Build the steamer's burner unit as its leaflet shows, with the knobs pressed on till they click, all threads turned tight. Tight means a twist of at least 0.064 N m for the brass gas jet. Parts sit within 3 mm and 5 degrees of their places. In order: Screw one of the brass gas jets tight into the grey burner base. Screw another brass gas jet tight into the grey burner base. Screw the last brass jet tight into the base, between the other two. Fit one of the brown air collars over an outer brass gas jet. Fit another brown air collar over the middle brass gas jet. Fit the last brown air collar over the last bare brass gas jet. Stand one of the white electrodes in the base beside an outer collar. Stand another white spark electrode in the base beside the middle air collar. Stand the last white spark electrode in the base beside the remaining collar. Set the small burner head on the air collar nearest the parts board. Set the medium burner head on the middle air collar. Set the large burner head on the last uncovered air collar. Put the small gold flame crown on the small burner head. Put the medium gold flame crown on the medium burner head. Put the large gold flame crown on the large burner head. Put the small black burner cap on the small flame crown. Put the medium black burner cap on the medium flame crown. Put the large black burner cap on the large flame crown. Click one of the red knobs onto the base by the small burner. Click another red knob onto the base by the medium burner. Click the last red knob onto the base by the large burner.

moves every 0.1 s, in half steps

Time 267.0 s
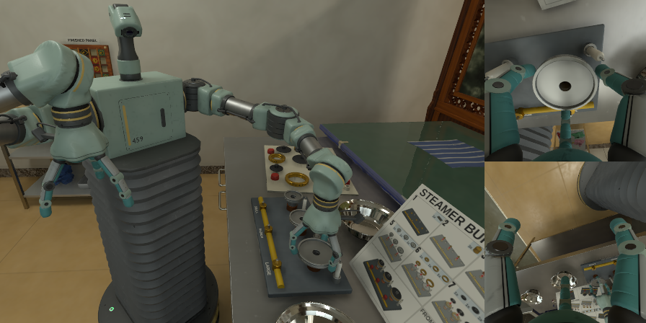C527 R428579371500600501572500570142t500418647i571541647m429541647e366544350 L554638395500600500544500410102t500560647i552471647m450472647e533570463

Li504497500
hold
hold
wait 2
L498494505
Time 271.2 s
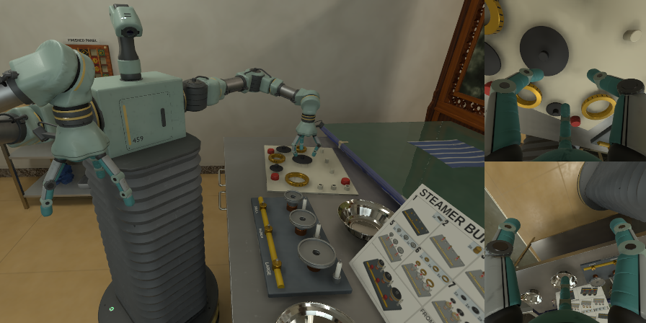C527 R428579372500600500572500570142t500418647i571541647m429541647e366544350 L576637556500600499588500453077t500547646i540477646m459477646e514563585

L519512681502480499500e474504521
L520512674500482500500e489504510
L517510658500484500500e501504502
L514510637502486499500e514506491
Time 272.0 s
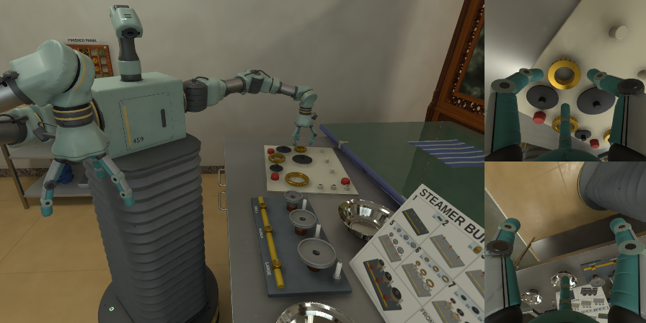C527 R428579372500600500572500570142t500418647i571541647m429541647e366545350 L581641595499600499594501466077t500547646i540477646m459477646e513565586

hold
hold
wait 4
L496496497
hold
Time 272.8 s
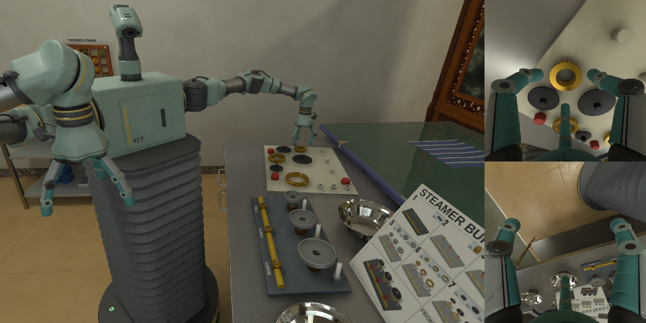C527 R428579372500600500572500570142t500418647i571541647m429541647e366545350 L581641595499600500594500467077t500547646i540477646m459477646e514565586

hold
hold
L499520498
L499540498
L499552498
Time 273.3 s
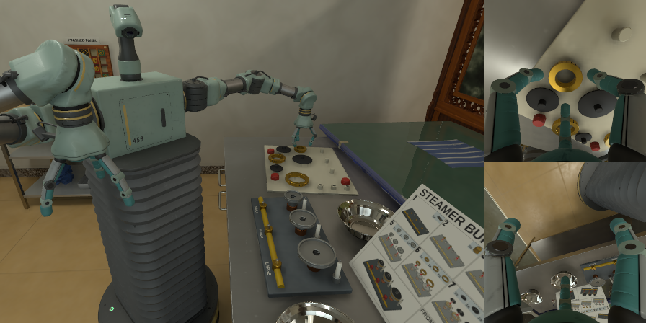C527 R428579372500600500572500570142t500418647i571541647m429541647e366545350 L581644595499600500594500467077t500547646i540477646m459477646e514565585

L498548501
L497532499
hold
hold
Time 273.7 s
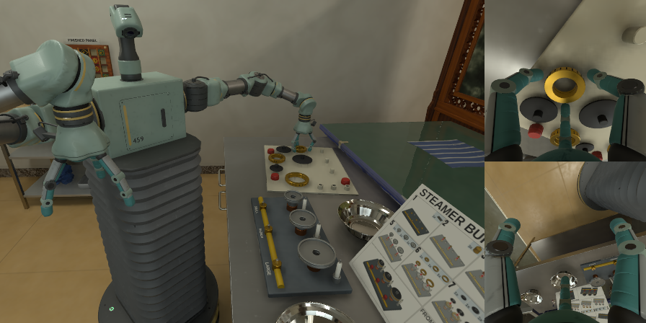C527 R428579372500600500572500570142t500418647i571541647m429541647e366545350 L581651595499600500594501467077t500547646i540477646m459477646e516567584

hold
L498498501
hold
hold
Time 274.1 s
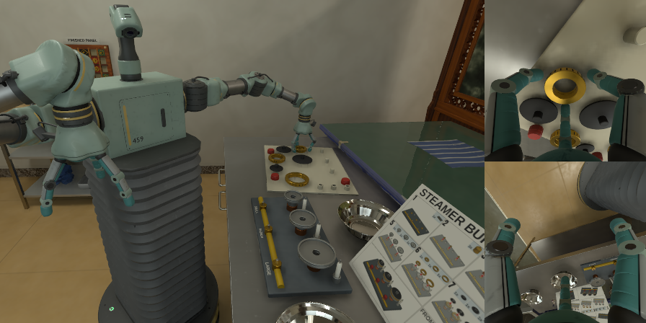C527 R428579372500600500572500570142t500418647i571541647m429541647e366545350 L581651595499600500594500467077t500547646i540477646m459477646e517567584

hold
Lt500496500i496502500m504502500
Lt500490500m509505500
Lt500495500i496502500m505503500
Lt500496500i496502500m504502500
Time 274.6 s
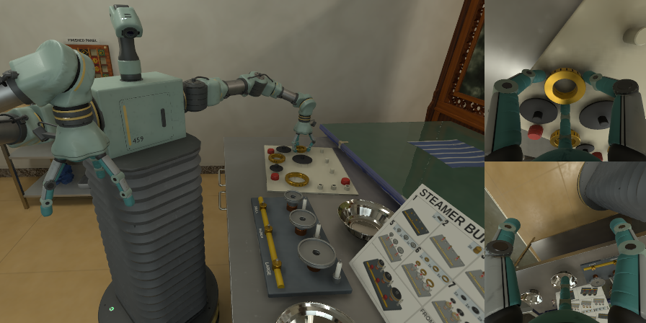C527 R428579372500600500572500570142t500418647i571541647m429541647e366545350 L581651595500600500594500467065t500540646i537479646m465480646e517567584

Lt500501500i496502500m503502500
Li496503500
Lt500499500i498501500m502501500
Lt500494499i493504498m508504498
L497496499t500489498i488507496m513507496
Lt500489498i486508496m514508496
L497492499
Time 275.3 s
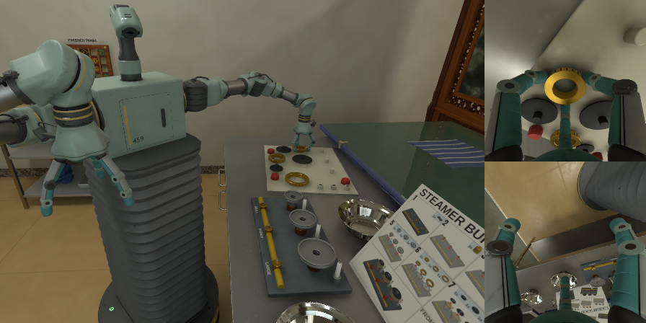C527 R428579372500600500572500570142t500418647i571541647m429541647e366545350 L581651595499600500594500467060t500538646i533481646m467481646e517567584

L496468497
L495442489
L486428451
L474426408e460482532
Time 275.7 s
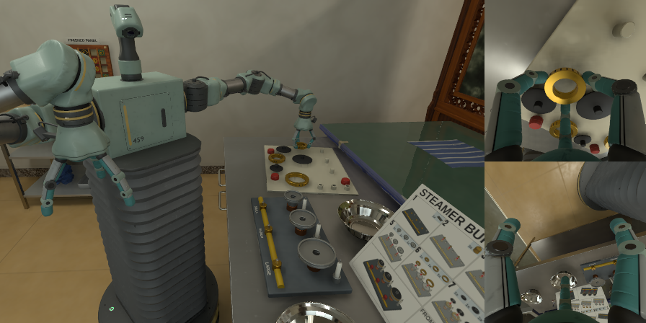C527 R428579372500600500572500570142t500418647i571541647m429541647e366545350 L580644592499600500594500467060t500538646i533481646m467482646e514565586

L466440366e464488526
L459454342e477494517
L458468332e495498504
L456474326e512500492
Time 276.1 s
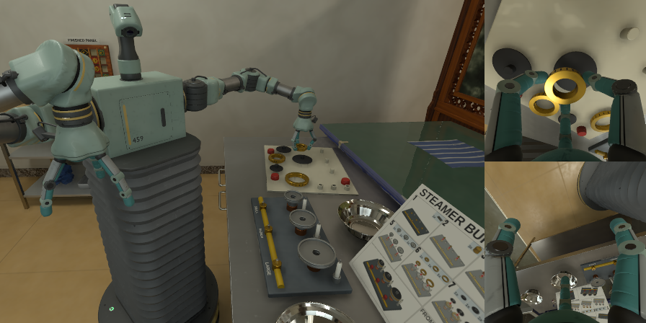C527 R428579372500600500572500570142t500418647i571541647m429541647e366544350 L575637568500600500594500467060t500538646i533481646m467482646e509563589

L456478326e526502481
L455478324e537504471
L455478324
L455478324
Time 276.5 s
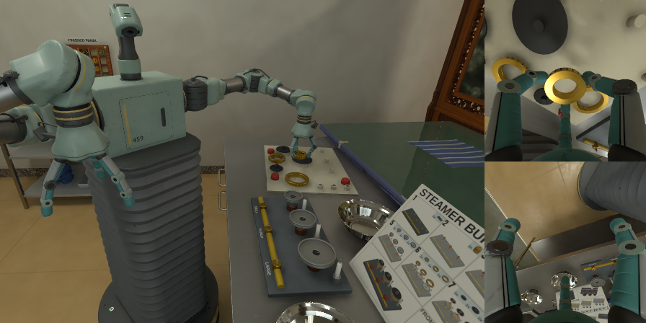C527 R428579372500600500572500570142t500418647i571541647m429541647e366544350 L568635541500600500594500467060t500538646i533481646m467482646e514564586

L455478324
L456478326
L453478325
L454478327
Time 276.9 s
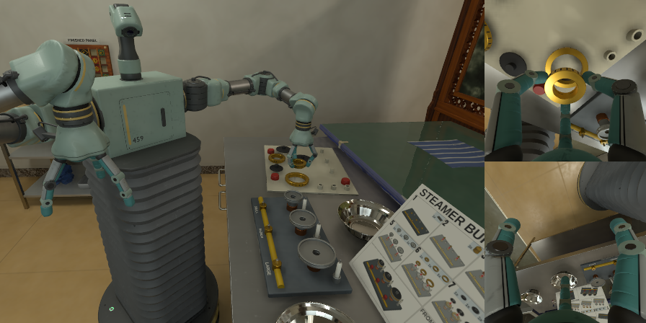C527 R428579372500600500572500570142t500418647i571541647m429541647e366544350 L562632513500600500594500467060t500538646i533481646m467482646e525564576

L453478325
L456478326
L455478329e580498365
L457478334
